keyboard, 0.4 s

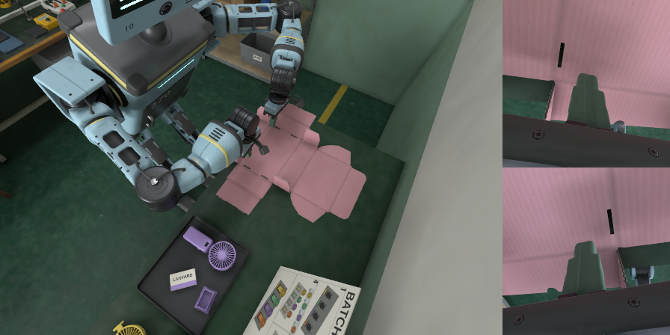R 5 766 513, 7 99 10, -53 12 -84, 0. L 103 765 661, -7 99 -10, -54 -12 -83, 0. Base. Camera 1596, 2 86 51, 100 -2 0

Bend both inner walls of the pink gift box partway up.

R> a28 f4 s83 k3 j1 L> d67 f5 w62 i2 l2
